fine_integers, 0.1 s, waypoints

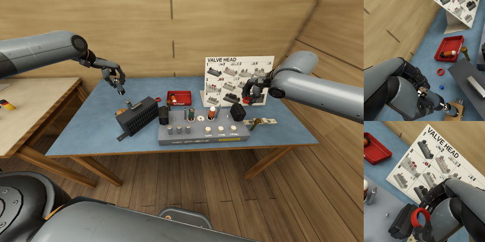R 625 -205 1000, 1 -1 -100, 97 25 0, 33, tips 16 21 123, 26 71 125, 6 70 125, -14 43 56. L 591 425 1030, 1 0 -100, -90 44 -1, 21, tips 17 -28 123, 25 -67 124, 6 -66 124, -14 -42 56. Camera 126 14 1357, 65 12 -75, 19 -98 0
62531,-20541,100045,19218,24716,-41,3322,1611,2077,12335,2572,7104,12460,560,6995,12501,-1357,4296,5624,59125,42467,102999,-16575,26555,-125,2125,1724,-2848,12327,2533,-6673,12415,560,-6573,12431,-1353,-4248,5606

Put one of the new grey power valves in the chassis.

62573,-20462,99951,19215,24722,-40,1946,1908,3877,11935,2477,6158,12263,560,6039,12142,-1347,4300,5616,59302,34699,103040,-16510,26592,-181,715,1824,-4648,11827,2433,-5924,12214,560,-5624,12131,-1340,-4233,5624
